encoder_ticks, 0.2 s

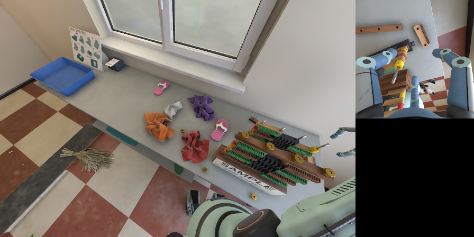R joints 55 42 70 7 65 104, 341 -499 237, -2 1 -100, -95 -31 1, 85, tips 0 -51 147, 44 25 147, -44 25 146. Torso joints 277. Base. Camera 42 220 774, 54 8 -84, 14 -99 0
2673,2530,2843,2124,2784,3236,85,0,-51,147,44,25,147,-44,25,146,277,0,0,2048

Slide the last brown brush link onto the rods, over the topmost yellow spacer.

2700,2584,2796,2127,2776,3389,85,0,-51,147,44,25,147,-44,25,146,277,0,0,2048
